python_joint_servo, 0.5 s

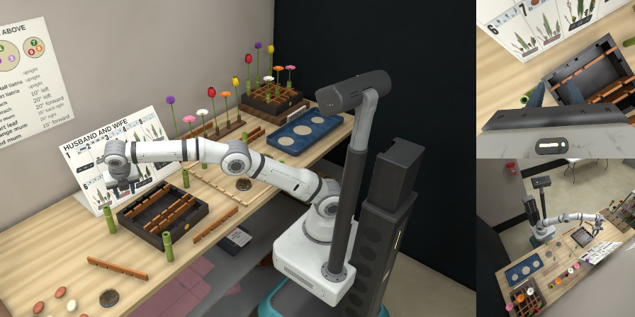R joints -49 52 36 -17 87 73, 590 505 145, 29 -12 -95, -41 -91 -1, 44. Torso joints 296. Base. Camera -425 988 1034, 56 -59 -58, -74 -67 -2
arm.servo_j([-0.852, 0.905, 0.623, -0.302, 1.511, 1.277])
arm.gripper.move(0.044)
torso.move(0.296)
base.move(0.000, 0.000, 0.000)

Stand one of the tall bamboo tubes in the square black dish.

arm.servo_j([-0.882, 0.739, 0.923, -0.323, 1.047, 0.692])
